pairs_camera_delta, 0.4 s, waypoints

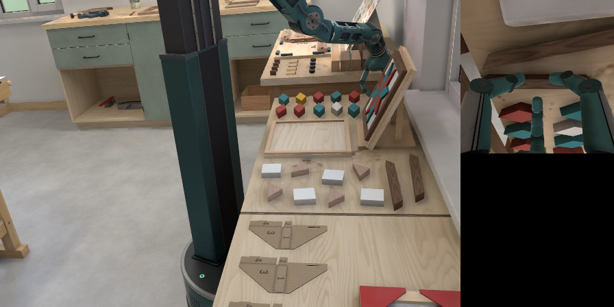R 549 -226 1702, 11 90 43, -71 37 -59, 43, tips 0 -30 152, 26 15 152, -26 15 152. Base. Camera 635, -11 -90 -43

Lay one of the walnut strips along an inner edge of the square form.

position x=+2 y=+17 z=+8 rotation rx=+0.3 ry=+0.2 rz=-0.3 grip=+1 thumb thumb_x=+0 thumb_y=+0 thumb_z=+0 index index_x=+0 index_y=+0 index_z=+0 middle middle_x=+0 middle_y=+0 middle_z=+0 | base forward=+0 left=+0 turn_left=+0.0
